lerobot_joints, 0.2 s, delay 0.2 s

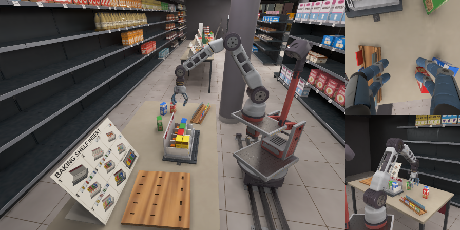R joints 34 28 98 0 52 13, 770 -315 145, 3 -2 -100, 69 -72 3, 59, tips 18 -38 147, 18 38 147, -18 37 147, -18 -37 147. Torso joints 368. Base. Camera 1408 766 747, -41 -77 -49, -87 48 -4
{"j1.pos": 33.6, "j2.pos": 27.7, "j3.pos": 98.4, "j4.pos": -0.2, "j5.pos": 52.0, "j6.pos": 12.9, "grip.pos": 47, "thumb_x.pos": 18.1, "thumb_y.pos": -37.6, "thumb_z.pos": 146.8, "index_x.pos": 18.4, "index_y.pos": 37.9, "index_z.pos": 146.9, "middle_x.pos": -18.4, "middle_y.pos": 37.4, "middle_z.pos": 146.7, "ring_x.pos": -18.4, "ring_y.pos": -37.2, "ring_z.pos": 146.5, "t1.pos": 368.4, "forward.pos": 0.0, "left.pos": 0.0, "turn_left.pos": 0.0}

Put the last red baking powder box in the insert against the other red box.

{"j1.pos": 41.4, "j2.pos": 34.1, "j3.pos": 87.8, "j4.pos": -0.5, "j5.pos": 57.7, "j6.pos": 6.5, "grip.pos": 47, "thumb_x.pos": 18.1, "thumb_y.pos": -37.2, "thumb_z.pos": 146.9, "index_x.pos": 18.4, "index_y.pos": 37.5, "index_z.pos": 146.9, "middle_x.pos": -18.4, "middle_y.pos": 37.0, "middle_z.pos": 146.7, "ring_x.pos": -18.4, "ring_y.pos": -36.7, "ring_z.pos": 146.5, "t1.pos": 368.4, "forward.pos": 0.1, "left.pos": 0.2, "turn_left.pos": 0.0}
